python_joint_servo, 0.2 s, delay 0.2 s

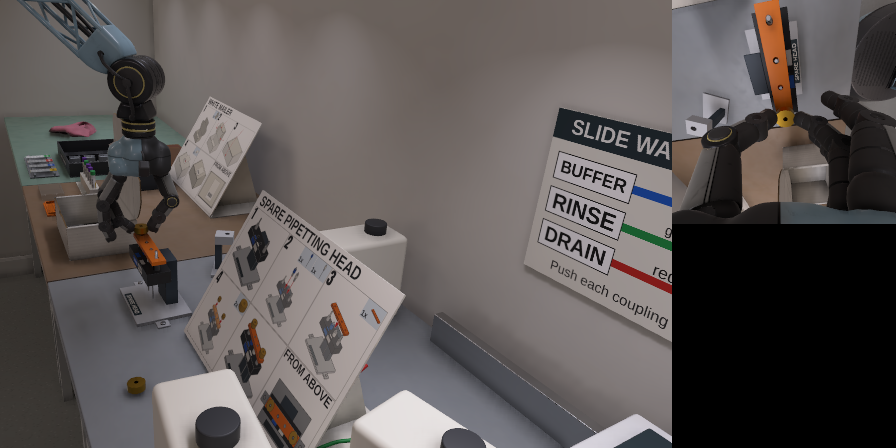R joints -34 38 -40 106 32 49 160, 696 38 156, -1 0 -100, -100 4 1, 21, tips 0 -21 176, 30 58 181, 0 23 177, -30 50 179. Torso joints 477. Camera 636 -1048 592, 38 85 -37, 92 -37 8
arm.servo_j([-0.585, 0.655, -0.702, 1.850, 0.552, 0.856, 2.786])
arm.gripper.move(0.021)
arm.move_thumb(0.000, -0.021, 0.176)
arm.move_index(0.030, 0.058, 0.181)
arm.move_middle(0.000, 0.023, 0.177)
arm.move_ring(-0.030, 0.050, 0.179)
torso.move(0.477)

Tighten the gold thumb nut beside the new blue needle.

arm.servo_j([-0.656, 0.699, -0.808, 1.852, 0.647, 0.890, 3.014])
arm.gripper.move(0.006)
arm.move_thumb(0.000, -0.009, 0.171)
arm.move_index(0.030, 0.057, 0.181)
arm.move_middle(0.000, 0.008, 0.173)
